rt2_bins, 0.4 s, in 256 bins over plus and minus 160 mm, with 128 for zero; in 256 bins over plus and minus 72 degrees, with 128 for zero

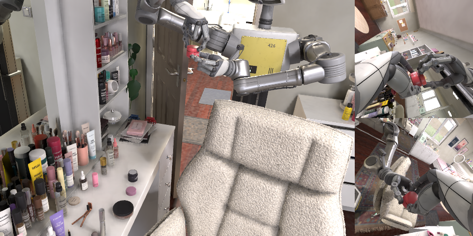R 560 -296 656, 0 0 -100, 45 89 0, 37, tips 14 23 134, 26 75 135, 7 78 136, -11 45 61. L 562 -292 623, 10 -93 34, -99 -8 6, 24, tips 14 -23 134, 15 -78 135, 7 -49 68, -11 -47 60. Camera 1656 -189 921, -88 -12 -45, -16 98 6

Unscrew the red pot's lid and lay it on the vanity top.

0 128 127 128 128 128 185 202 130 139 123 127 122 126 128 123 126 128 128 128 128 128 128 128 128 128 233 128 128 128 128 128 128 128 128 128 128 128 128
